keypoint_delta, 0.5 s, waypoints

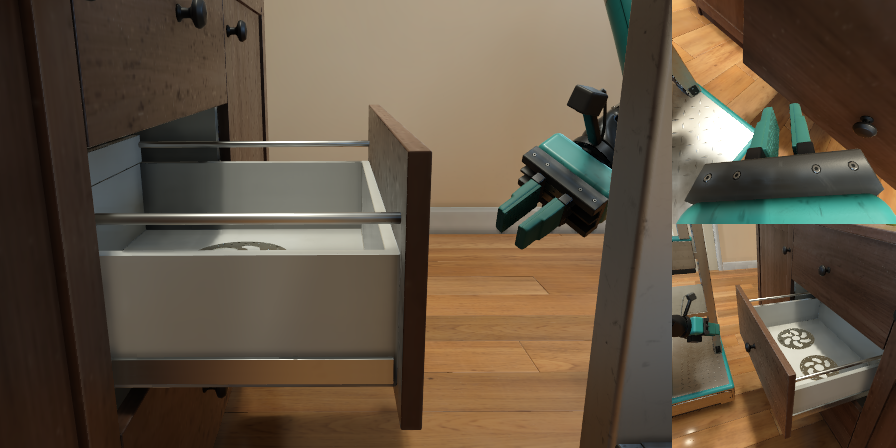R 188 157 587, -80 48 -35, -58 -48 66, 17. Camera 259, 0 26 97, 100 0 0

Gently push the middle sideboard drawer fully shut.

R464481538530548534543563501
